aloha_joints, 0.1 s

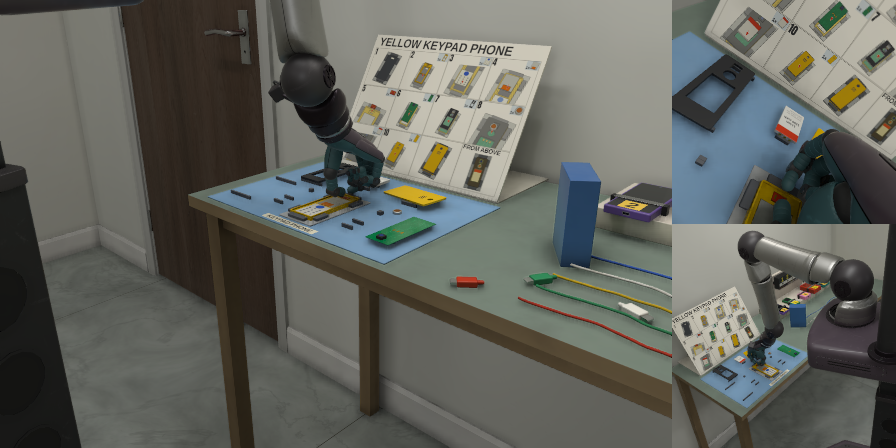R joints 15 83 -10 97 -16 -35 25, 488 -155 8, -3 9 -100, 93 -35 -6, 2, tips 17 34 107, 19 59 108, 7 43 72, -10 41 64, -22 39 58. Torso joints 819. Base. Camera -418 -607 366, 82 43 -37, 46 -89 -2
[0.263, 1.440, -0.171, 1.693, -0.281, -0.605, 0.434, 0.02, 0.017, 0.034, 0.107, 0.019, 0.059, 0.108, 0.007, 0.043, 0.072, -0.010, 0.041, 0.064, -0.022, 0.039, 0.058, 0.819, 0.000, 0.000, 0.000]

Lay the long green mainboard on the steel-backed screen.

[0.263, 1.419, -0.171, 1.713, -0.284, -0.603, 0.434, 0.02, 0.018, 0.035, 0.107, 0.019, 0.059, 0.108, 0.007, 0.043, 0.074, -0.010, 0.041, 0.065, -0.021, 0.039, 0.059, 0.819, 0.000, 0.000, 0.000]
